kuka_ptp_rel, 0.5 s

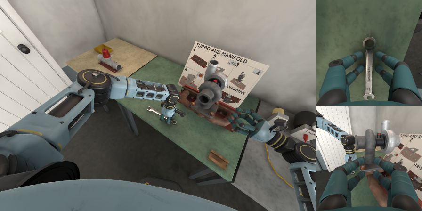R joints -22 34 18 109 122 -59 6, 443 -257 202, 58 82 -5, 82 -58 0, 18, tips 19 -17 132, 19 17 131, -19 17 131, -19 -17 131. L joints 78 11 -111 72 86 -65 42, 481 25 15, 0 -1 -100, -92 38 0, 27, tips 19 22 131, 19 -22 131, -19 -21 131, -19 22 131. Torso joints 803. Base. Head 11 54. Camera 123 13 634, 57 12 -81, 20 -98 0

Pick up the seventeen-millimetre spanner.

R: PTP_REL {A1 0.07, A2 0.05, A3 -0.05, A4 -0.03, A5 -0.01, A6 0.03, A7 0.05}
R: GRIP(18.0)
L: PTP_REL {A1 0.03, A2 0.00, A3 -0.03, A4 0.17, A5 -0.25, A6 -0.01, A7 0.30}
L: GRIP(17.1)
L: SET_thumb({thumb_x 0.0, thumb_y -4.1, thumb_z -0.1})
L: SET_index({index_x 0.0, index_y 5.2, index_z -0.2})
L: SET_middle({middle_x 0.0, middle_y 4.5, middle_z -0.3})
L: SET_ring({ring_x 0.0, ring_y -5.3, ring_z 0.1})
